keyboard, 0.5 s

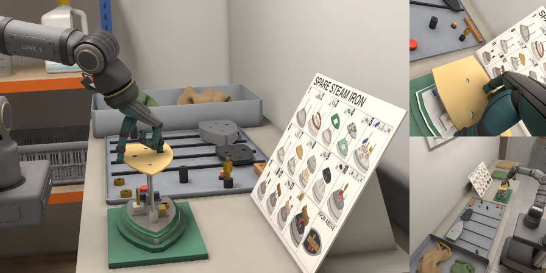R -133 319 1156, -16 98 -8, 90 18 41, 42, tips 12 1 105, 12 74 105, 6 38 52. Base. Camera 467, -1 24 97, 100 4 0

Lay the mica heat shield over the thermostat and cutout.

> d1 s2 x15 thumb 0 0 1
